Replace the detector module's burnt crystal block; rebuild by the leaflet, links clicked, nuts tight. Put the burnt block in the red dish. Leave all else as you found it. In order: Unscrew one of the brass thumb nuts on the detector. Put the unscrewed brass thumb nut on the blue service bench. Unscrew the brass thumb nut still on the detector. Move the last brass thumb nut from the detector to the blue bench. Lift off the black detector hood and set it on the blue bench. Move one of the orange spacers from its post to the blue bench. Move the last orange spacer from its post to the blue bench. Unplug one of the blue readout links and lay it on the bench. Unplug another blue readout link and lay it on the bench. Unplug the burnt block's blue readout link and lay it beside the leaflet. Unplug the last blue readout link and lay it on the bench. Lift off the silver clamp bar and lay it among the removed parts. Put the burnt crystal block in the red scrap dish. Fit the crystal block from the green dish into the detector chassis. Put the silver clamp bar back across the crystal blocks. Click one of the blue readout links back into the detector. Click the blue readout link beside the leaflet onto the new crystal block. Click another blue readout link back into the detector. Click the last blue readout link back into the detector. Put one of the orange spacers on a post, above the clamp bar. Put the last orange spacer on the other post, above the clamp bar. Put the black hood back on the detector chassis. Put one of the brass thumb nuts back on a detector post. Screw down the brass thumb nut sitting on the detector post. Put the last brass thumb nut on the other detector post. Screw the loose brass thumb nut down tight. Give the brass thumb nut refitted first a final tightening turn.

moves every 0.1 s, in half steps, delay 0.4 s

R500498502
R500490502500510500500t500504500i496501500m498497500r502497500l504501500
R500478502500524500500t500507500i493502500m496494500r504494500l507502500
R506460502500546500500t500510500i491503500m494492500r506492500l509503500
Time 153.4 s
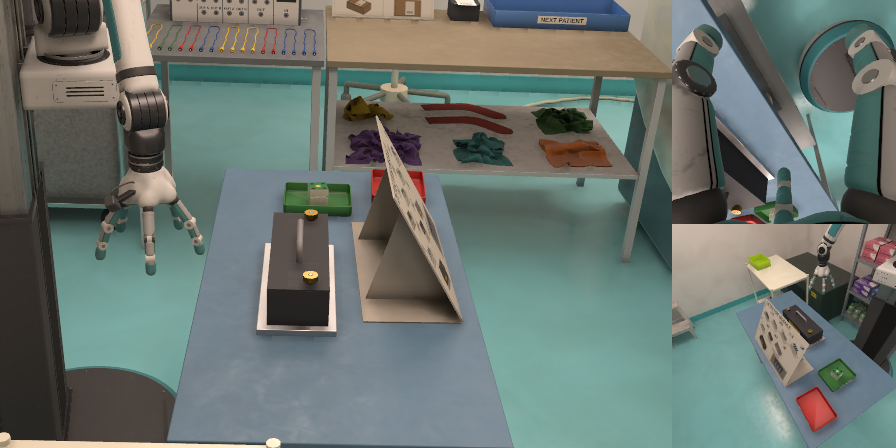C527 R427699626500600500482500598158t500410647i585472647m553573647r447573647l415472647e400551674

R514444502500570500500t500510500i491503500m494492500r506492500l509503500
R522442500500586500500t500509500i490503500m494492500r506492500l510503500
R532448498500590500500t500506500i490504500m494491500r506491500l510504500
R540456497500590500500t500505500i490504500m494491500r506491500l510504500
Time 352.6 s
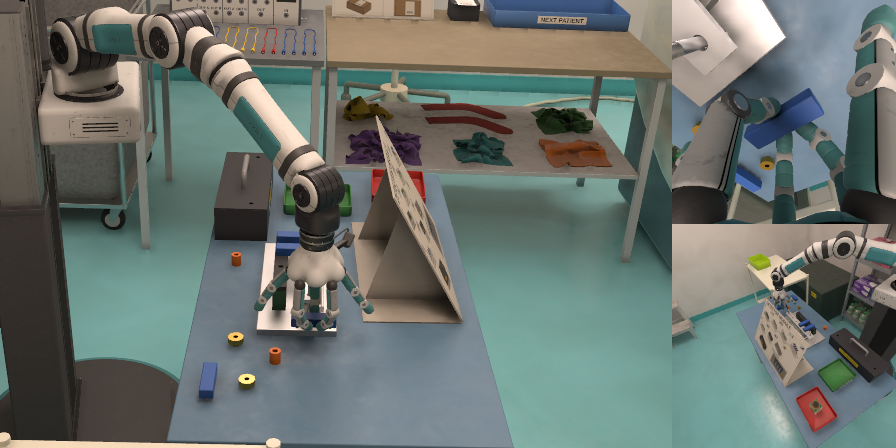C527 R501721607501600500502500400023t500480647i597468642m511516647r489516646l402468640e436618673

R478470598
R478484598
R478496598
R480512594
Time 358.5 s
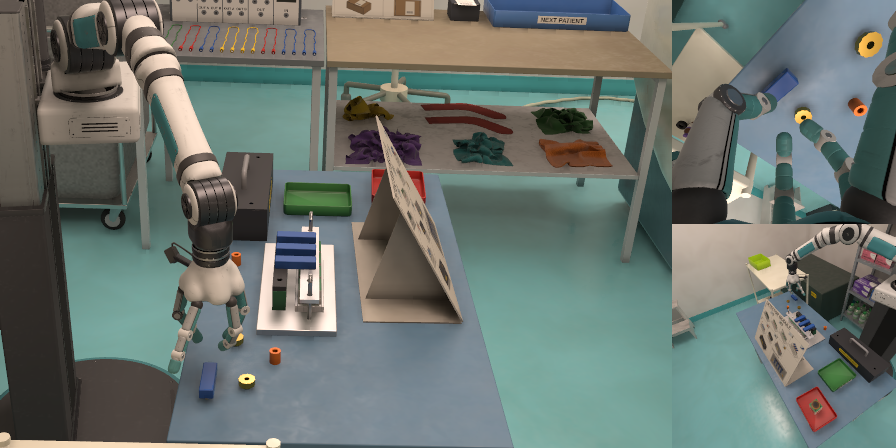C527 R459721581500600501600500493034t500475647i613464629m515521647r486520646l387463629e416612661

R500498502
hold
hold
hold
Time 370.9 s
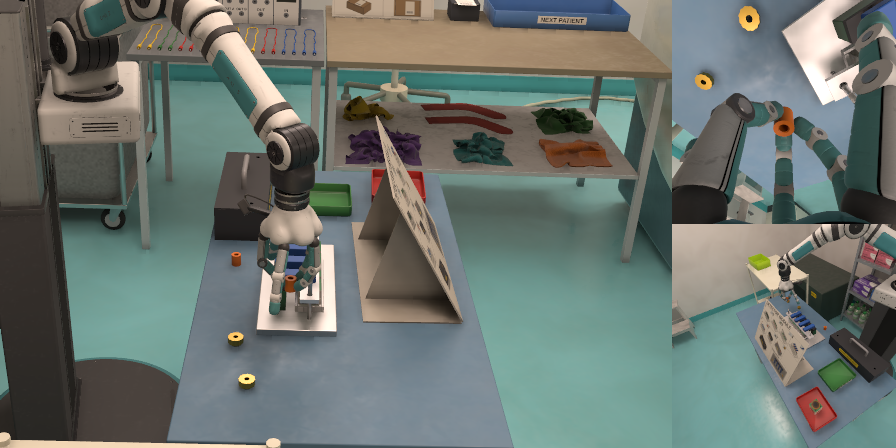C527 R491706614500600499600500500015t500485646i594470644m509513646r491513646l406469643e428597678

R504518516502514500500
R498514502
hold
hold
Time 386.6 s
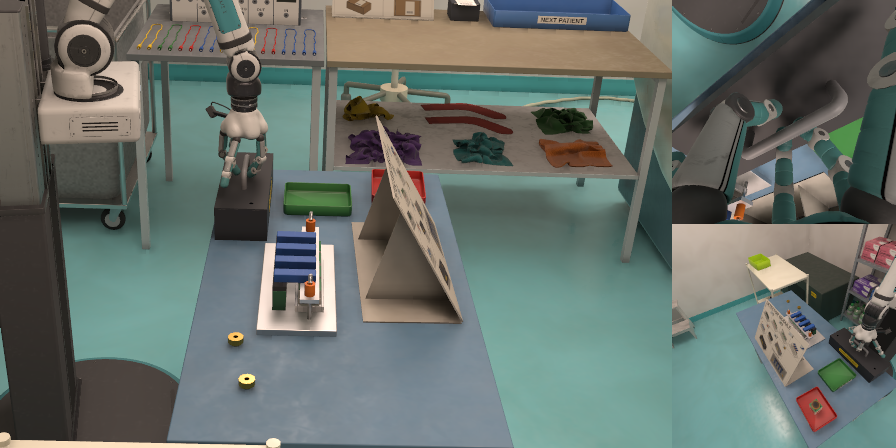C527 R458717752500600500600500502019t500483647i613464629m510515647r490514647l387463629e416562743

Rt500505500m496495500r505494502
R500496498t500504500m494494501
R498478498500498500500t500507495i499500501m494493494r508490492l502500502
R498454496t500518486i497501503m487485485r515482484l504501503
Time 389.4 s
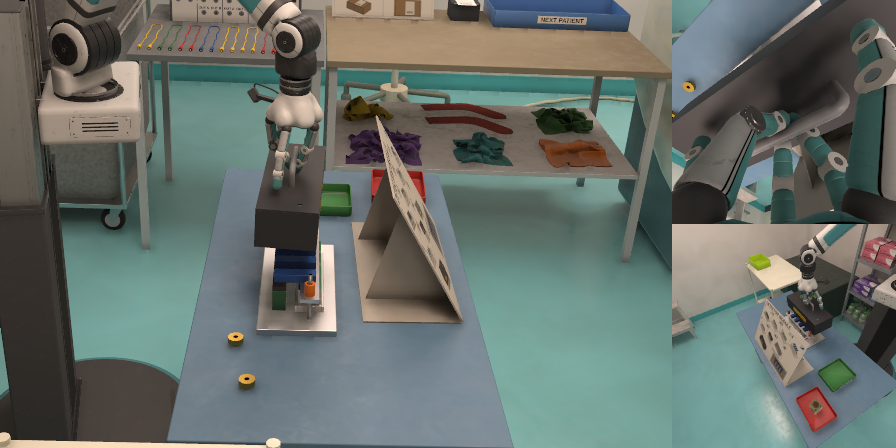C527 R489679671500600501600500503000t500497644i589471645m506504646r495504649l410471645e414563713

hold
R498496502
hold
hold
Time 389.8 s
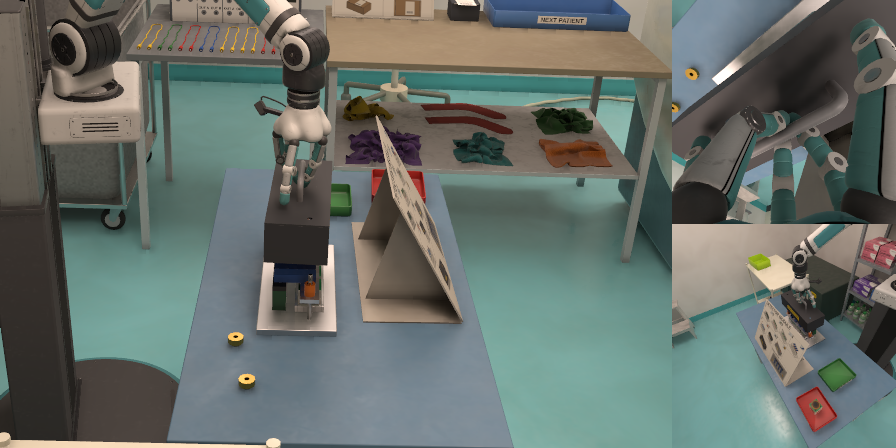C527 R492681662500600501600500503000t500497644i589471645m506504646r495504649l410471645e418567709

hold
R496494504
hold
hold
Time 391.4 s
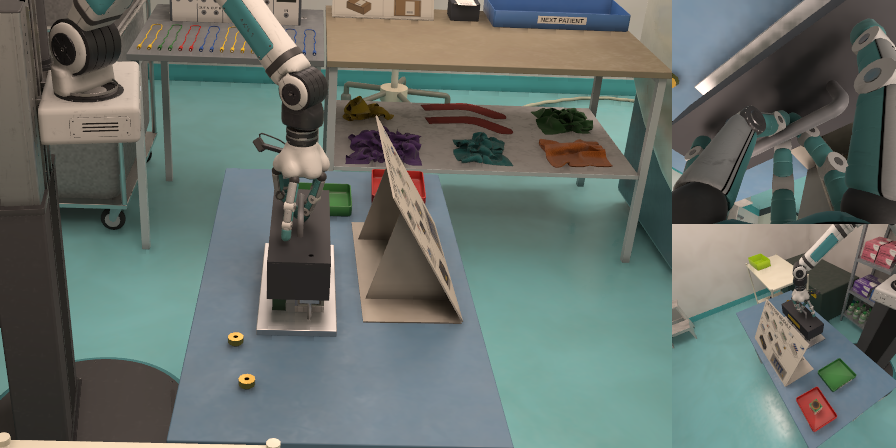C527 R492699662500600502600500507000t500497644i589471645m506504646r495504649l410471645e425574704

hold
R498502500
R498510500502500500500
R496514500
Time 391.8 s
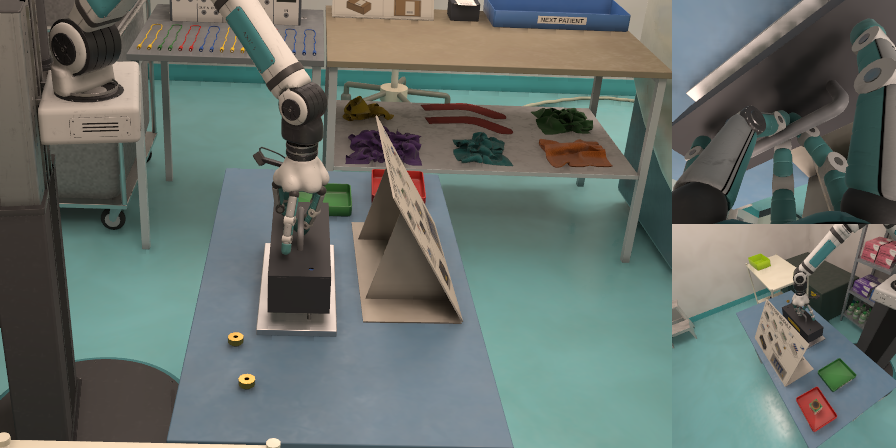C527 R493706662500600501600500507000t500497644i589471645m506504646r495504649l410471645e427576702

R496512500
R498512502500500498500
R498512502
R498512502
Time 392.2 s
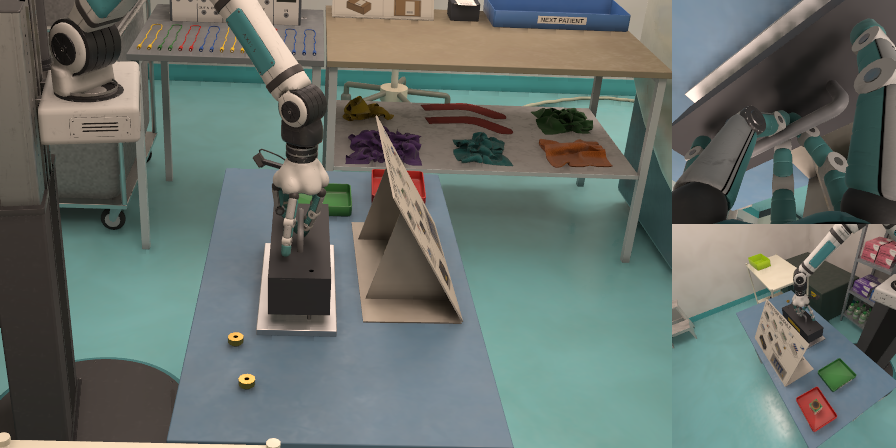C527 R493708662500600502600500507000t500497644i589471645m506504646r495504649l410471645e428577702

R498510502
R498504502
hold
hold
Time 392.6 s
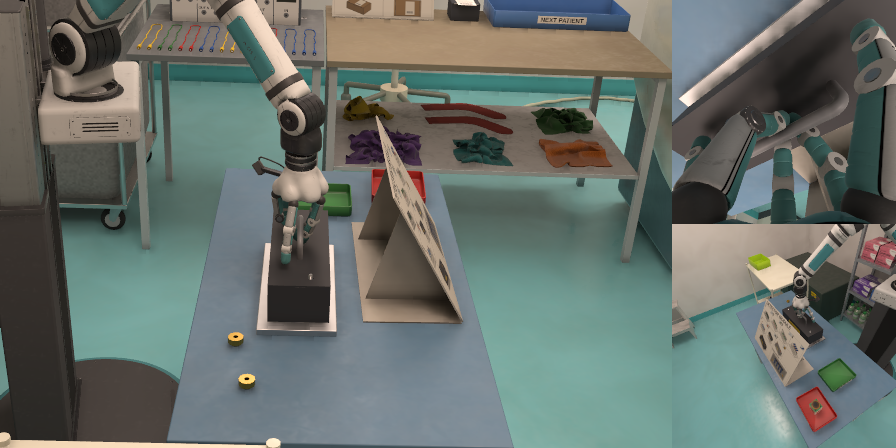C527 R492712662501600502600499507000t500497644i589471645m506504646r495504649l410471645e429579701

R498500500t500515490m490488490r512485489
Rt500499500m500499500r500499500
Rm500501500r500501499
Rr500501497
Rt500500499m500500499r500501497
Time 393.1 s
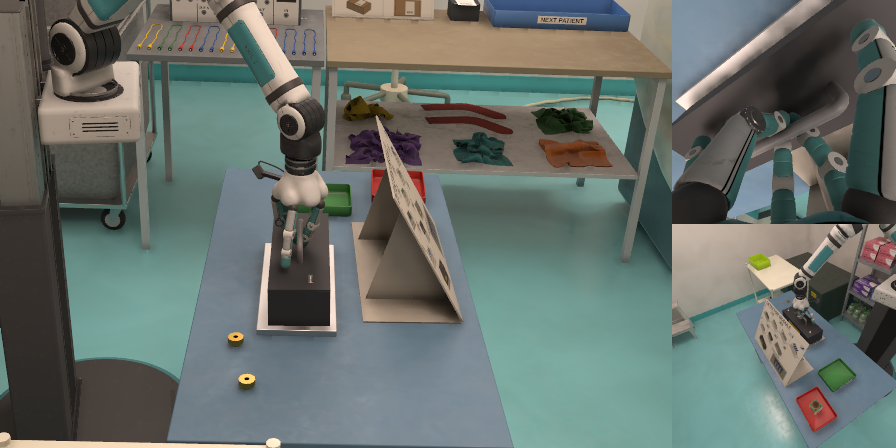C527 R492713662501600502600499507000t500497644i589471645m506504646r495504649l410471645e430580700

Rt500495500i512496494m501503499r498505497l489496494
Rt500490501i515495491m502506499r497507498l487496492
Rt500487502i517495488m504509500r495509499l487496492
Rt500486501i510497492m505511500r494510500l488496491
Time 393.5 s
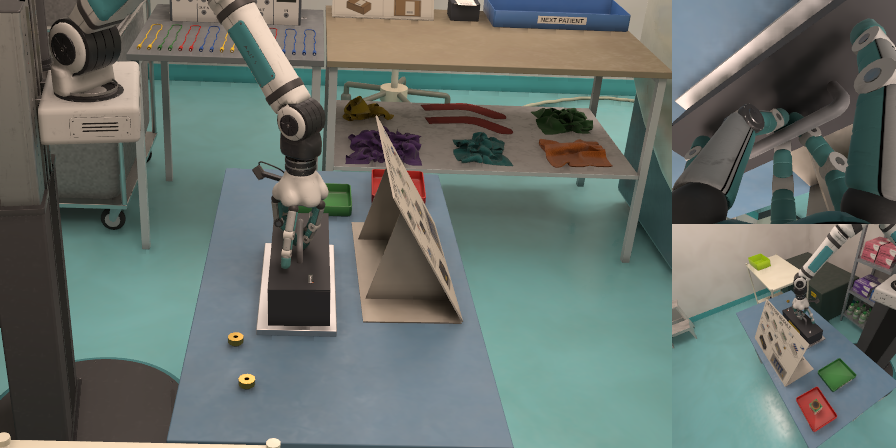C527 R493713662501600502600499507000t500495645i589471645m508506647r494506649l410471645e430580700

R498494502t500487501i510497492m506511500r493510500l489496491
R498478502m505508500l492497493
R498458502i504498496
R498444500i504499496l497499498
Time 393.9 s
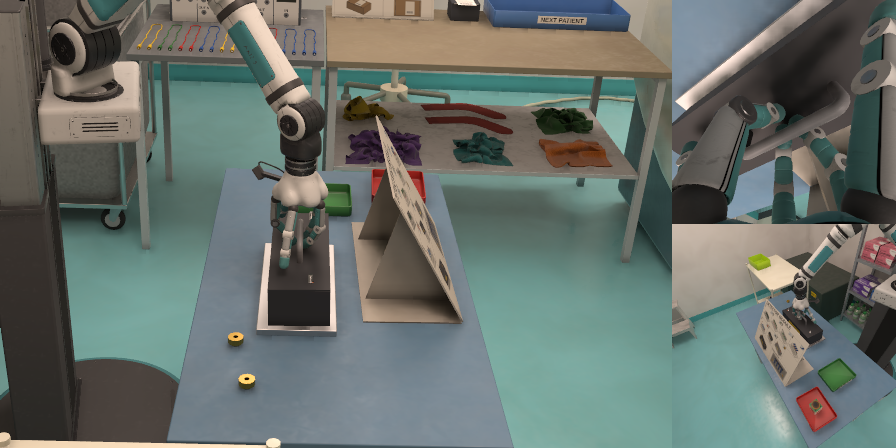C527 R492714662501600502600499507009t500488645i601467639m509509646r492510646l401468640e430580700

R496442492500498500500i504499496
R487460454500492500500i503499498
R479482412500488500500
R472496392500484500500i503499497
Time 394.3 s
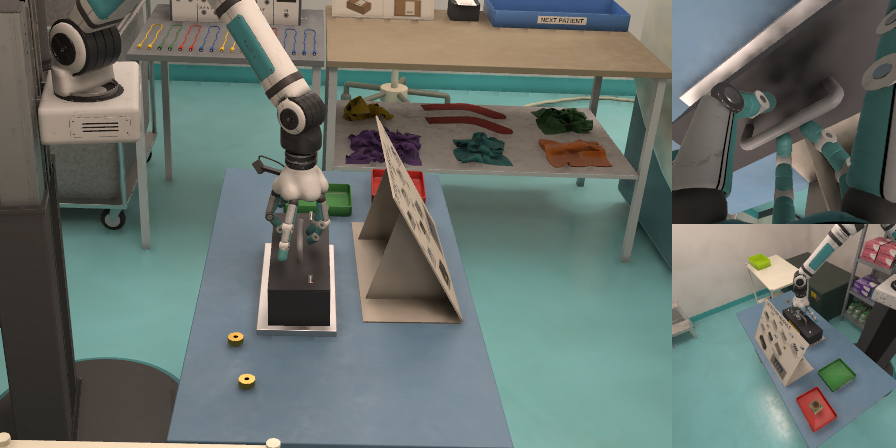C527 R492710662501600502600499507035t500474646i609465632m515520646r485520646l389464631e428578701

R472498390498482500500
R472498392498482500500
R472498394498480500500
R472498394498480500500
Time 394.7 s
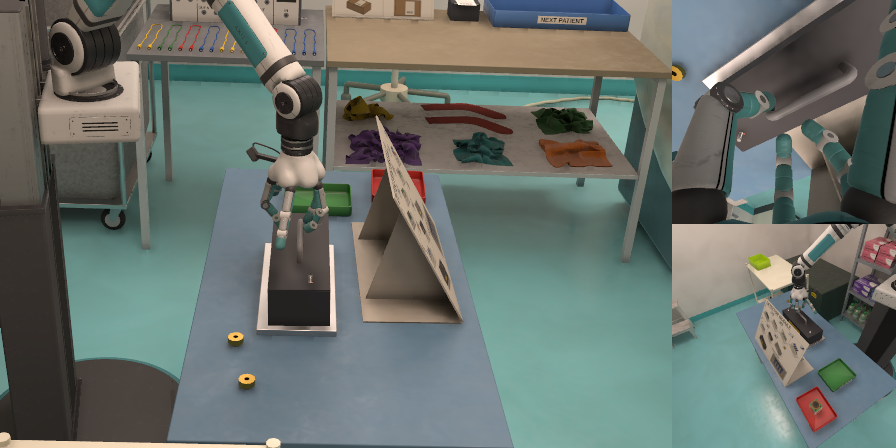C527 R491701655501600502599499511038t500473646i610464632m516522646r484522646l387463629e424576699

R472498394498480500500
R472502394498478500500
R472510394498478500500
R472522398498480500500
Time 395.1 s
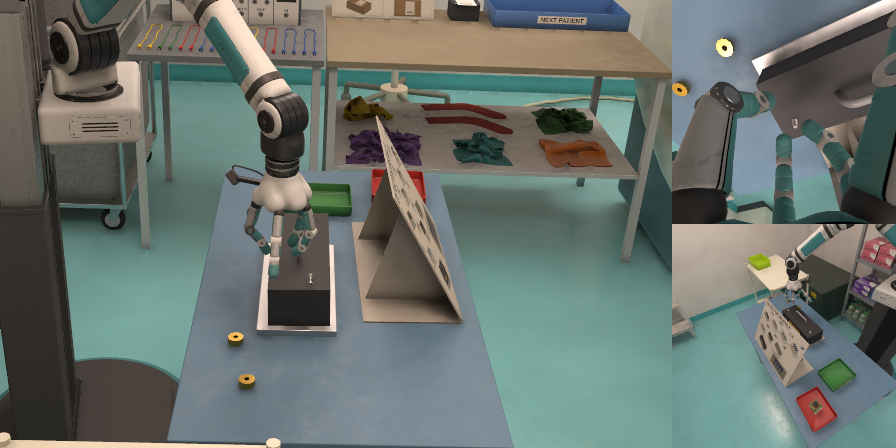C527 R484701627501600502596499527038t500473646i612464630m516522646r484522646l387463629e423583687

R474534402496482500500
R479556414496482500500
R481574432498482498500
R487584456498486498500
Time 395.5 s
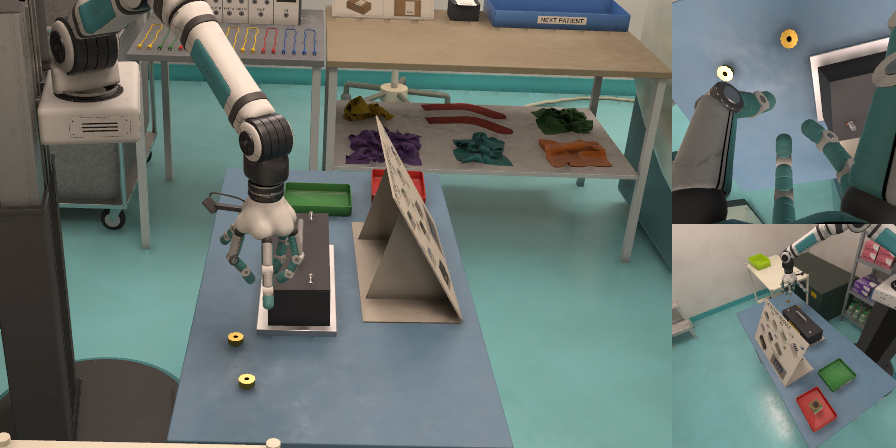C527 R479702603500600502591499542038t500473646i612464629m516522646r484522646l387463629e422595675

R494580478498490500500
R498560494498494500500
R500536500
R500516500
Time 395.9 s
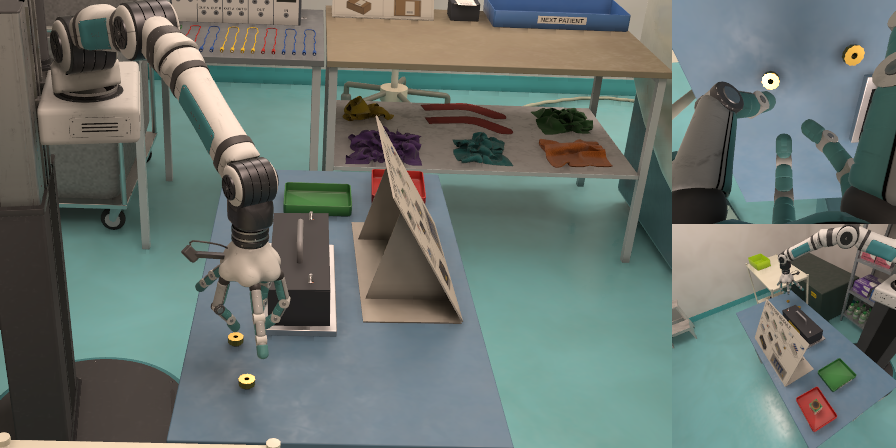C527 R474714584500600501583499555038t500473646i612464629m516522646r484522646l387463629e422615663

R498504502
hold
hold
hold
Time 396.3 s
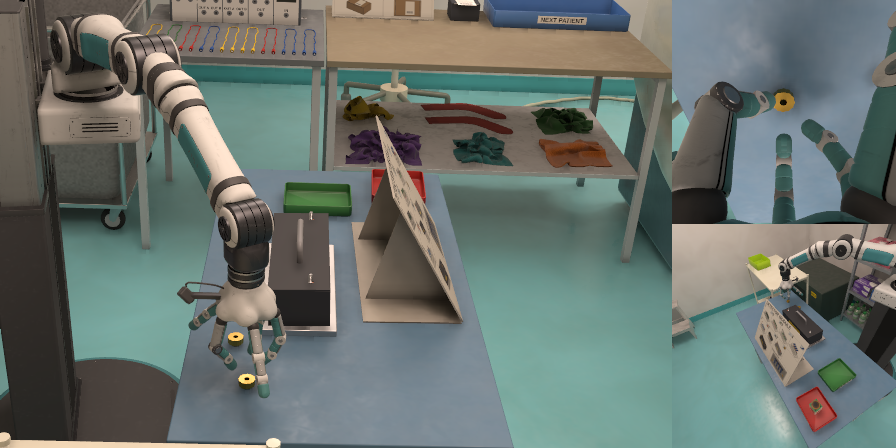C527 R473728581500600501580500559038t500473646i612464629m516522646r484522646l387463629e423628661

Rt500491503i497501503m505507503r495508503l504501503
R498498502t500471506i488504509m517524506r483524506l512504509
Rt500451503i479507514m529540503r471540503l521507514
Rt500450498i477507514m531543498r469543498l522508514
Rt500465494i484505509m522531494r478531494l517506509
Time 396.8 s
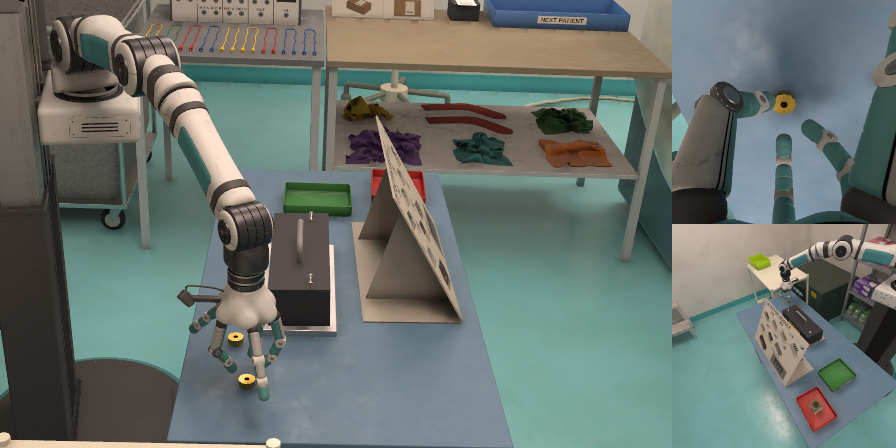C527 R473729581500600500581500559038t500473646i612464629m516522646r484522646l387463629e423628661

Rr488516495l509503505
Rt500493498
Rt500498499m502502499
Rt500504501i497501500m498497500r501499499l503501500
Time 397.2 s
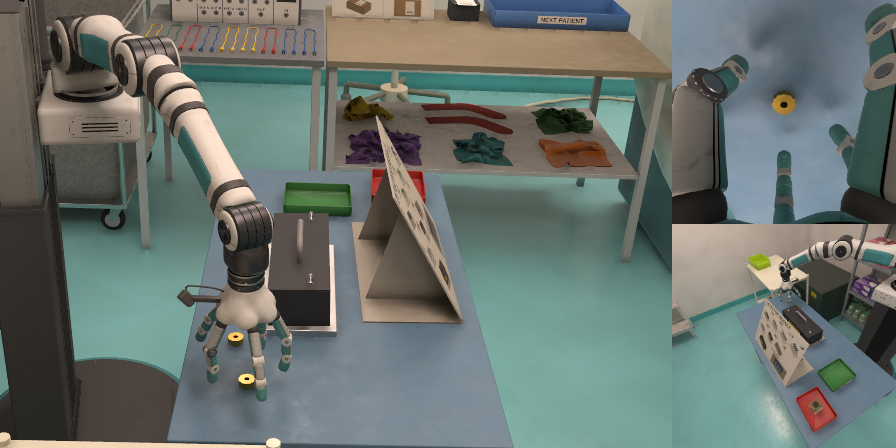C527 R473729581500600500581500559126t500427651i595469642m541557652r459557652l405469642e423628661

Rt500517504i490503503m491488504r507490503l511503503
Rt500540507i476508506m486480506r515480506l524508506
Rt500539505i476508505m486480504r515480505l524508505
Rt500530501i476508503m485480502r515480503l524508503
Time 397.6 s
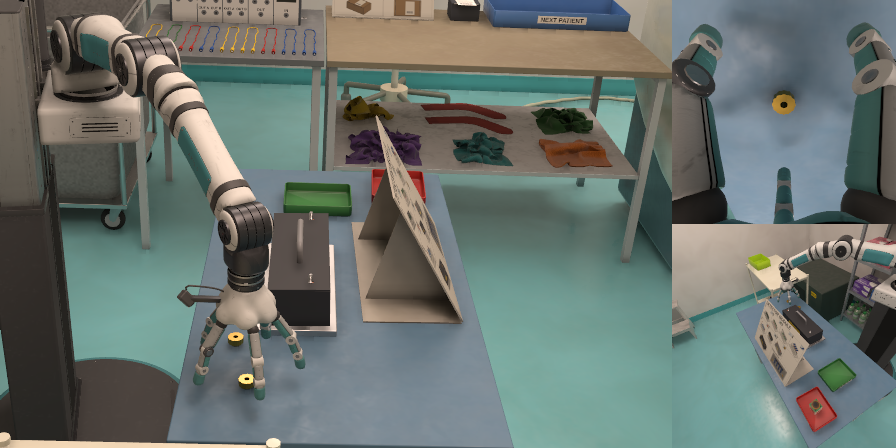C527 R473729581500600500581500559158t500410647i586472646m552573647r447573647l414472647e423628661

Rt500517498i476508501m485480500r515480501l524508501
Rt500511497i476508499m486480498r514480499l524508499
Rt500511495i479507497m488483497r512483497l520506497
Rt500509495i486505497m491487496r508488497l513504497
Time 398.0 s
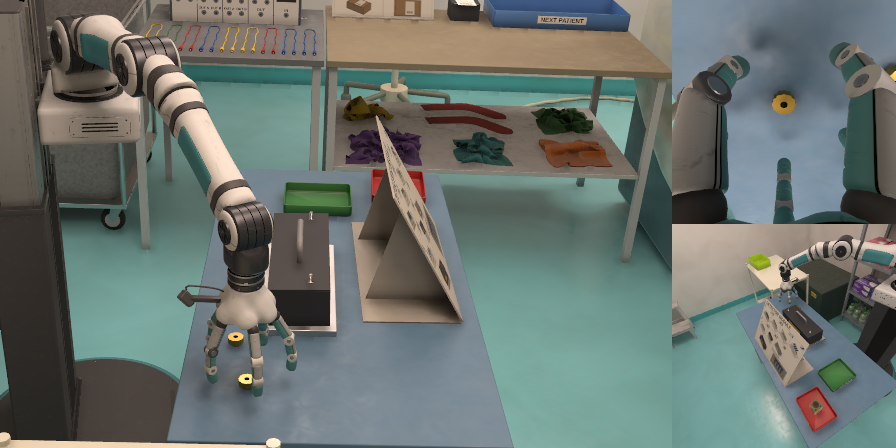C527 R473729581500600500581500559124t500437653i572477651m543559651r456560651l429477651e423628661

Ri490503496m494492496r506492496l509503496
Ri494502496r504494496l506502496
Ri496501497
hold
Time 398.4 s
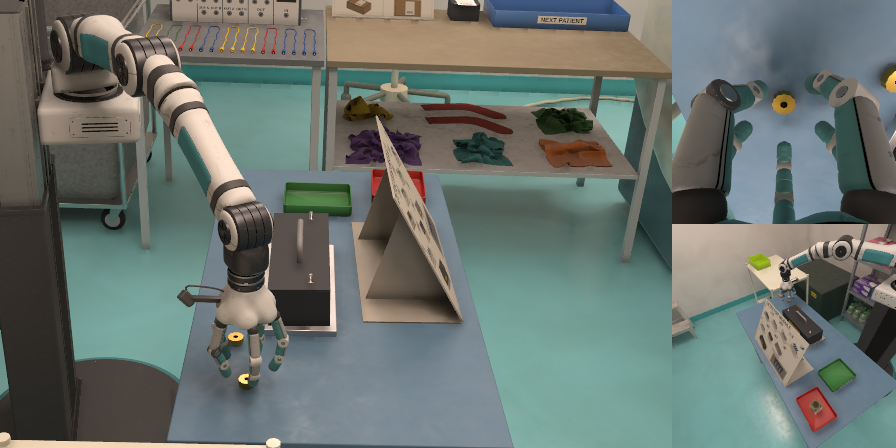C527 R473729581500600500581500559068t500462651i543486652m525535651r474536652l458486652e423628661

R498500502t500502500i498500500m499499500r501498500l502501500
R498510502t500503499i497501499m498497499r502497499l503501499
R500522504t500511495i485505493m491487493r509487493l515505493
R500530504t500501500i499501500m499499500r501499500l502500500
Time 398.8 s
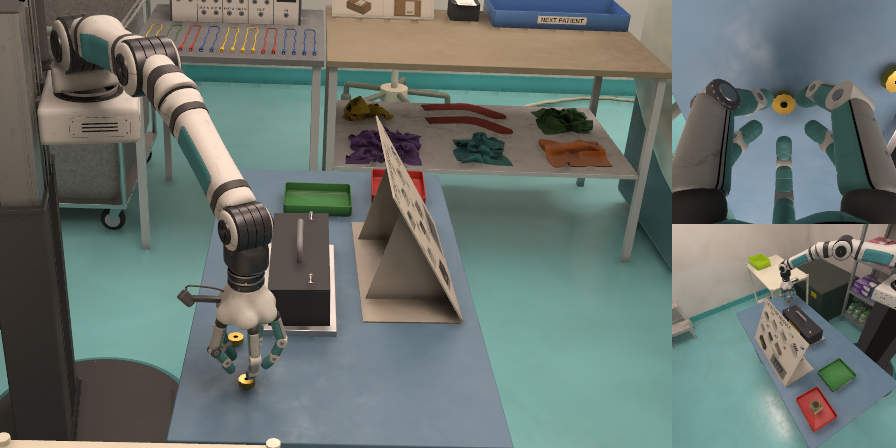C527 R473729581500600500581500559045t500470647i529491646m518525646r482525647l471490647e423628661

R498536502t500505498i492503497m495494497r505493497l508503497
R498530500t500495503i506498504m504505504r496506504l494498504
R498520502
R498508502l494498503
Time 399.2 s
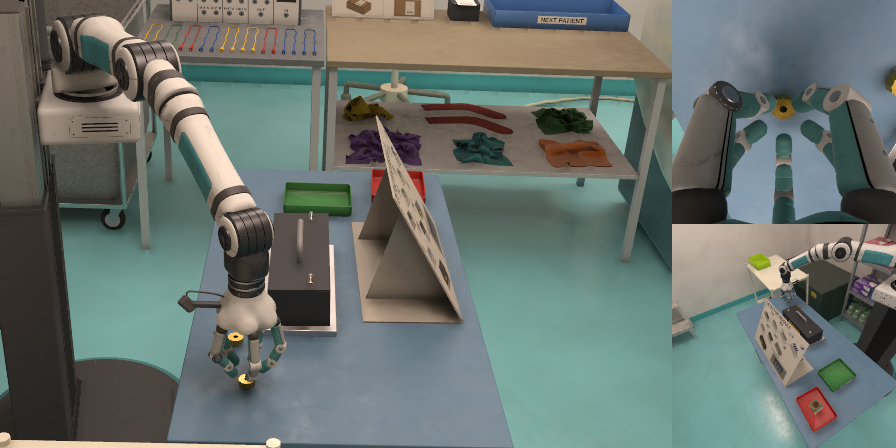C527 R473732581500600501581500559029t500476644i521493643m513518643r487518643l478493643e423630660

hold
hold
Rt500502500i498500500m499499500r501499500l502500500
Rt500505500i495502500m497496500r503496500l505502500
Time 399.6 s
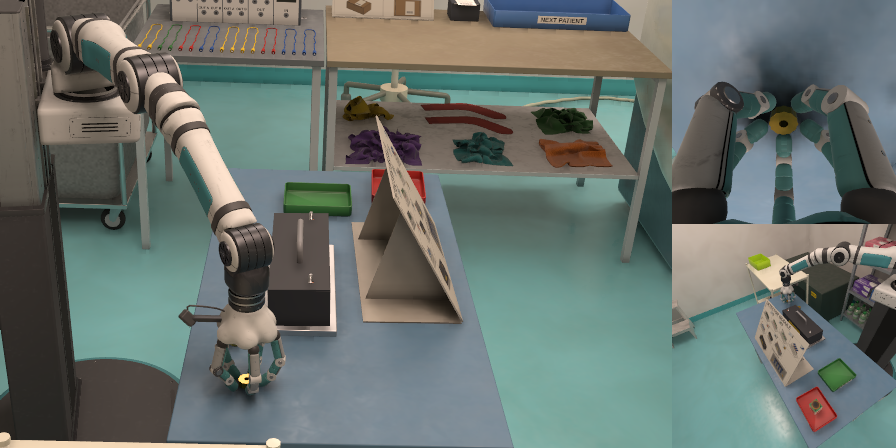C527 R473738581500600501581500559035t500474646i524492646m515520646r485520646l476492646e423636660

Rt500509500i492503500m495493500r505493500l508503500
Rt500510500i490504500m493491500r507491500l510503500
Ri496501499m496495499r504494499l506502499
Rt500503498i495501497m496496497r503496497l505502497
Rt500505496i493502495m495494495r504494495l508502495
R498496502
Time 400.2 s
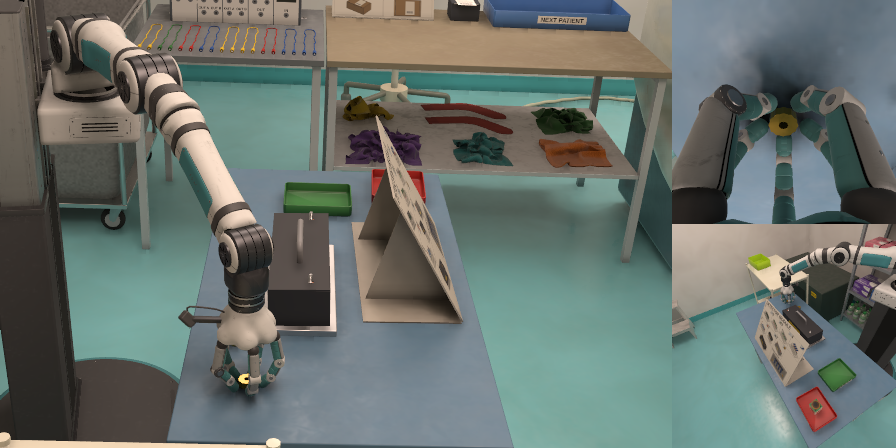C527 R473739581500600500581500559034t500475647i523492647m515520647r485520647l476492647e423636660

R498478502t500504497i494502497m496494496l507502496
R500456502498498500500
R504428510498490500500
R508408524500480500500
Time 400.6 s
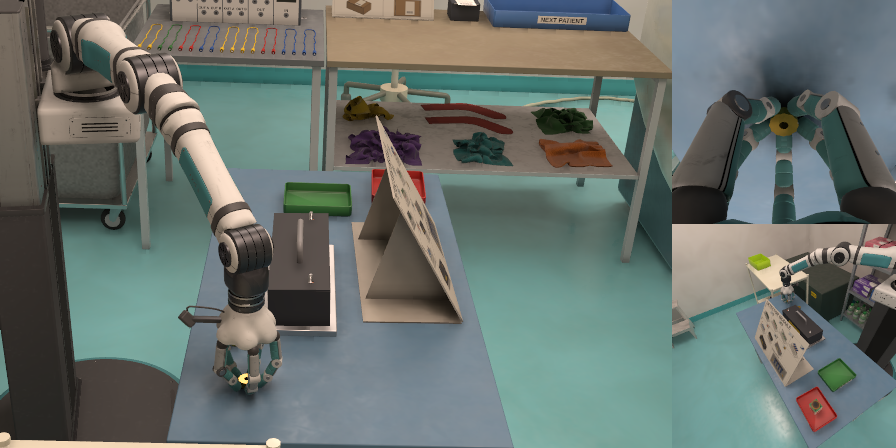C527 R473739581500600500581500559024t500480647i518494646m512516647r488516647l481494647e423636660

R517402542502476500500
R527412558502476500500
R535430573500474500500
R539446583500472500500
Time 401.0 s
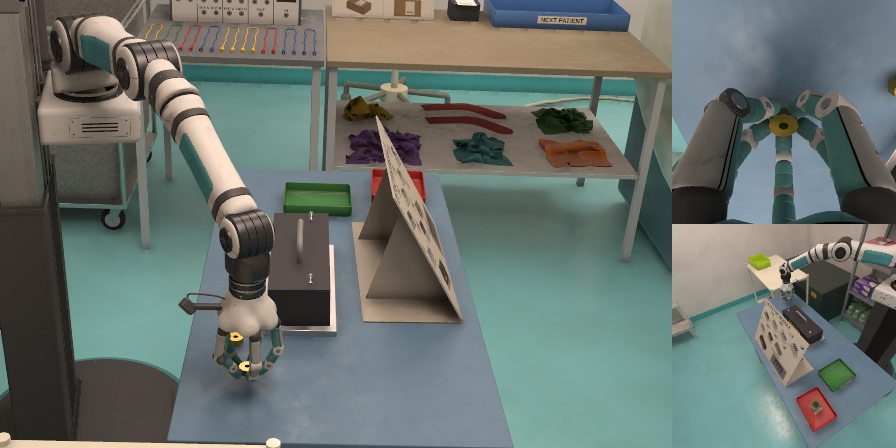C527 R474733581500600500580500561023t500480646i518494646m512516646r488516646l481494646e423627661

R543460589500472500500
R546472593502474500500
R546484597502474500500
R546492597500476500500
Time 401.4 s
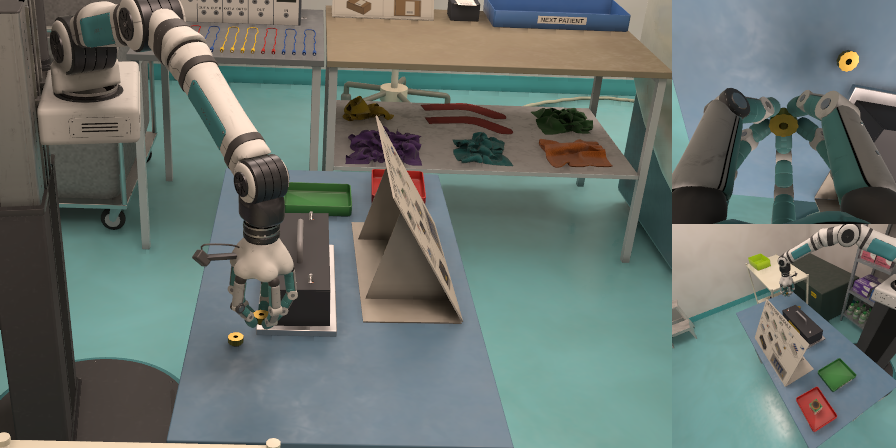C527 R480712593500600500565500576023t500480646i518494646m512516646r488516646l481494646e424607669

R544498591500478500500
R539504581502482500500
R523512550502490500500
R504518516m496495497r504495497l507501497
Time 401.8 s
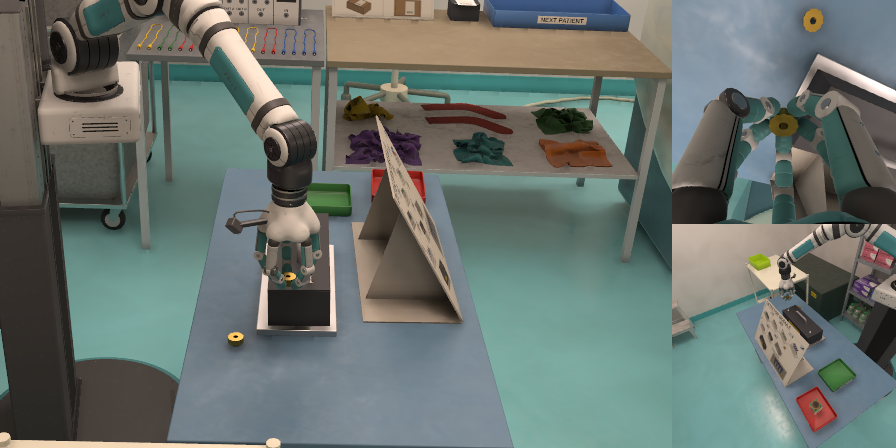C527 R490706614500600500548500588023t500480646i518494646m512516646r488516646l481494646e428595680

R496512500
hold
hold
hold
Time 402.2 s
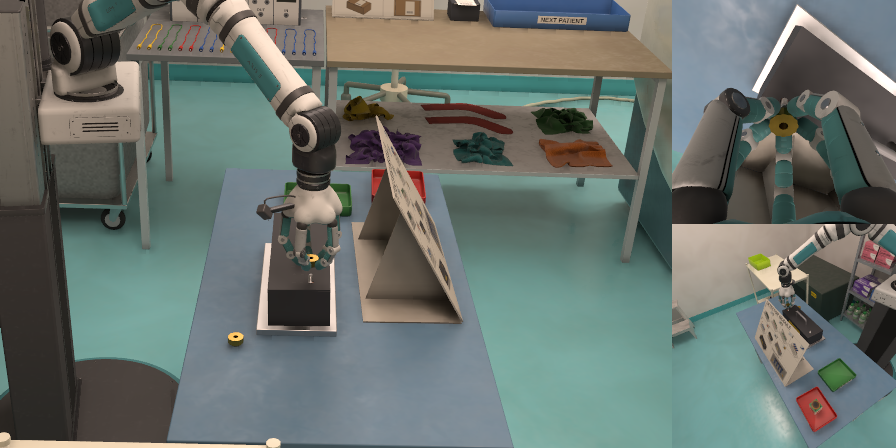C527 R499707630500600500536500593023t500480646i518494646m512516646r488516646l481494646e432592687

R500506502t500509495i488504493m492489493r508490493l514504492
R500514502t500516491i479507487m487481486r514482486l523507486
R498516502t500519488i474509482m484478481r516478482l527508481
R498514502t500519489m484478482
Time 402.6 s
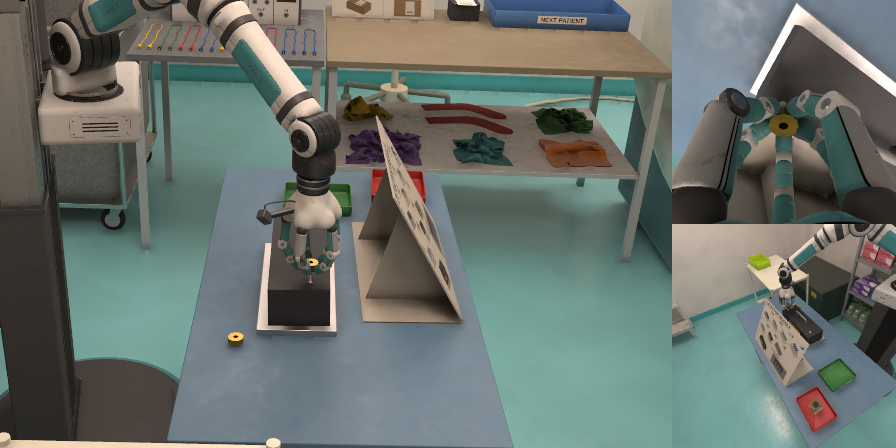C527 R498709630500600500536500593023t500480646i518494646m512516646r488516646l481494646e432593686

R498512502l527507482
R498512502m484479483
R498506502
hold
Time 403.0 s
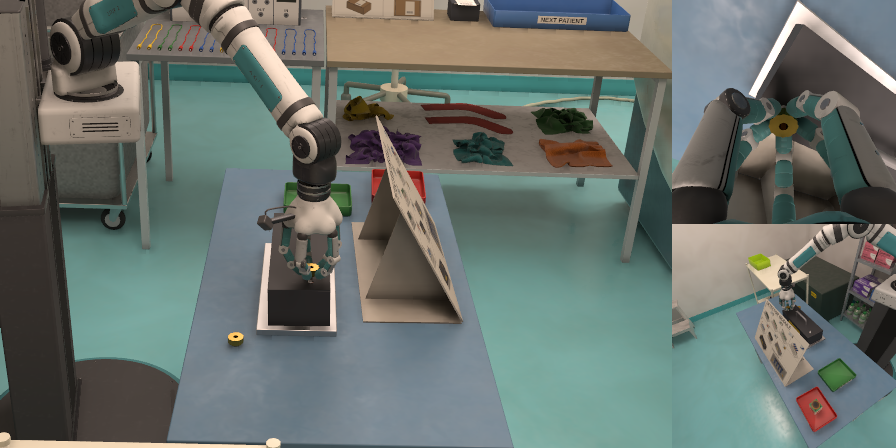C527 R499712630500600500536500593021t500481645i517494645m512515645r489515645l482494646e433594686

hold
R498498502
hold
R498500502i475508483m483480483
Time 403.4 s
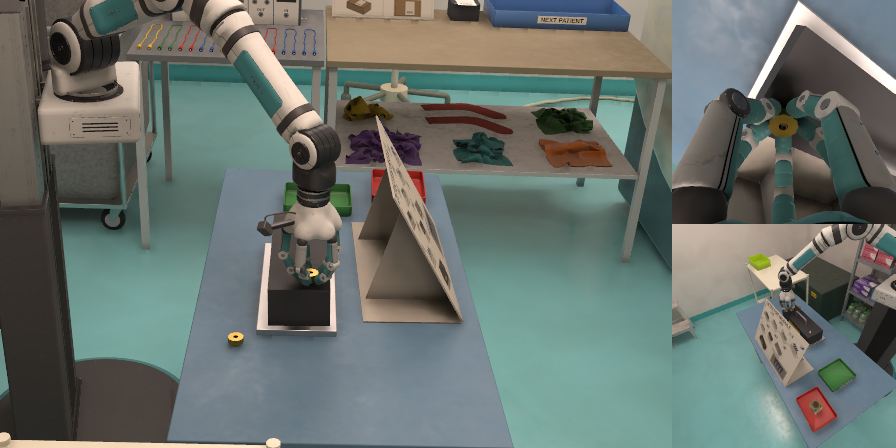C527 R499715630500600500536500593021t500481645i517494645m512514645r489515645l482494645e434596685

hold
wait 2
R500500502
hold
hold
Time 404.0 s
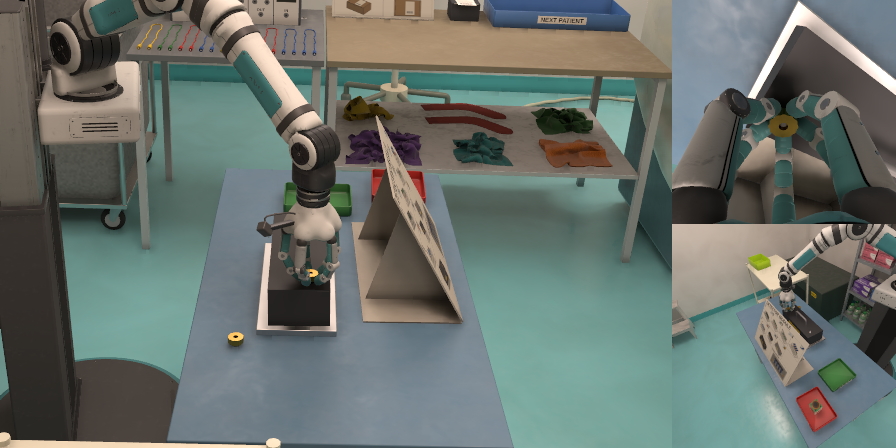C527 R499715630500600500536500593021t500481645i517494645m511515645r489514645l482494645e434596685

R500500502500542500500
R500500502500584500500
R498500502500598500500
R498500502500602500500
R498500502500602500500
R498500502500600500500i475509483m484480484r516480484l527506482
R498500502500600500500
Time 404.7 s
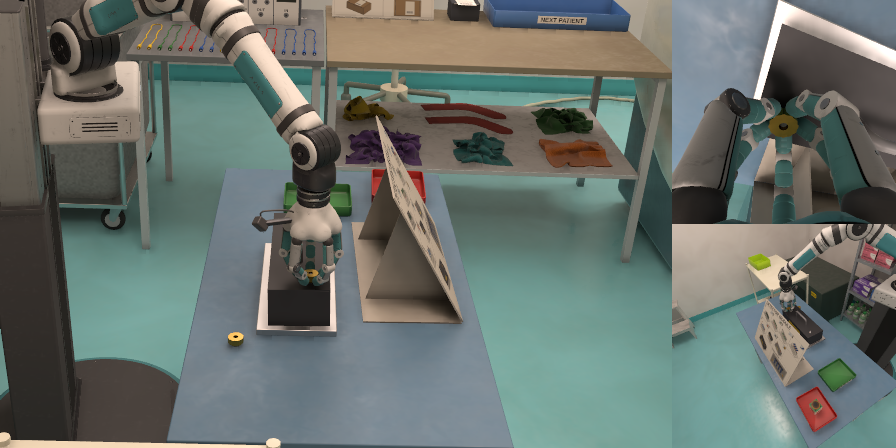C527 R499715630500600500563500578021t500481645i517493645m511515645r489515645l482494645e434596685

R498500502500600500500
R498500502500602500500
R498500502500604500500
R498500502500604500500
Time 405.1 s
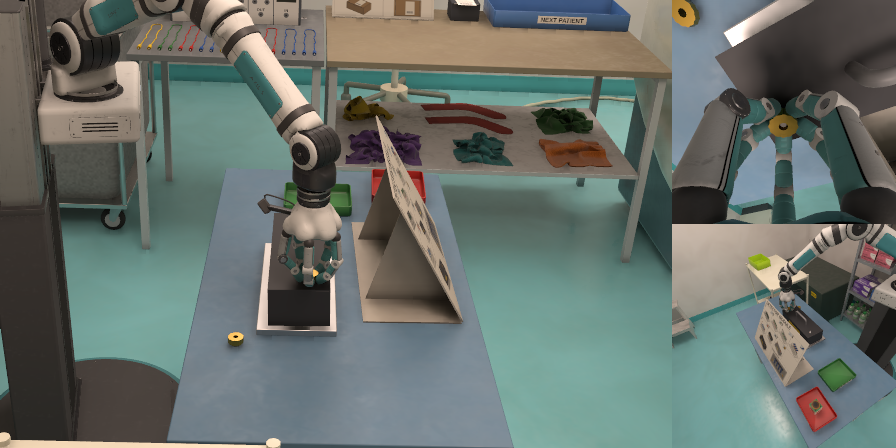C527 R499715630500600500598500521021t500481645i517494645m511515645r489515645l482494645e434596685

R498500502500604500500
R498500502500606500500
R498500504500606500500i476510484l528505482
R498500504500606500500
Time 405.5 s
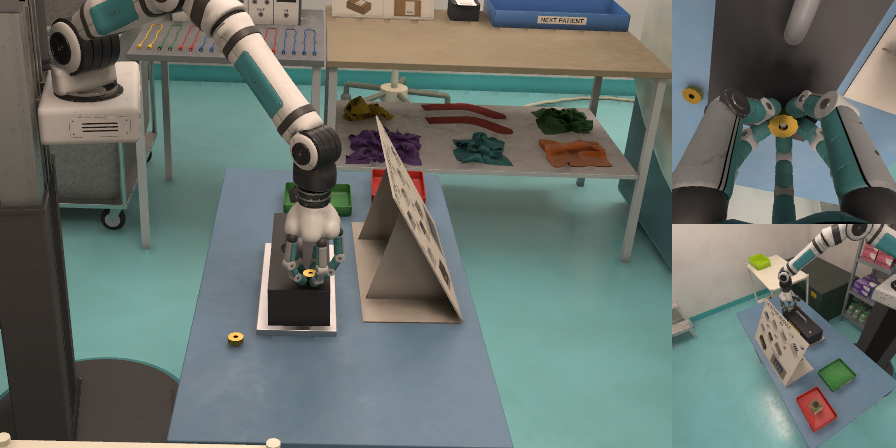C527 R499715630500600500584500447021t500481645i517494645m511515645r489515645l482494645e434596685

R498500504500606500500
R498500502498604500500
R498500502498604500500
R498500504500606500500
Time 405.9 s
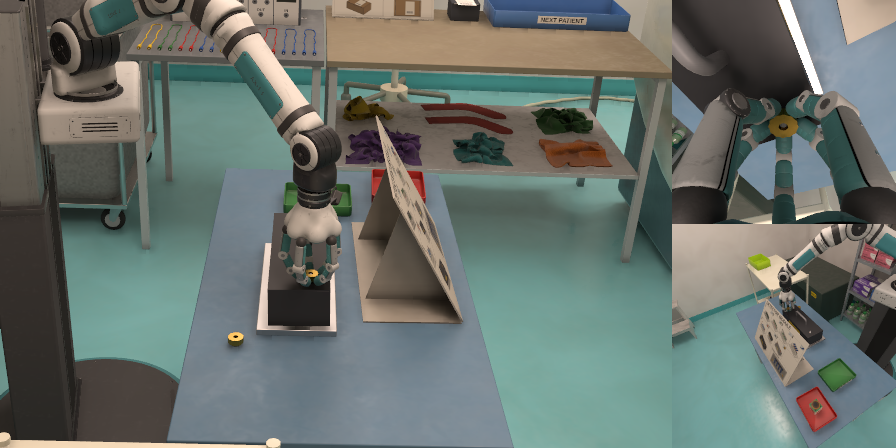C527 R499715630499600500510500401021t500481645i517494645m511515645r489515645l482494645e434596685

R498500504500606498500
R498500504500604500500
R498500504500604500500i475508483m483479483r516479483
R498500504500606500500
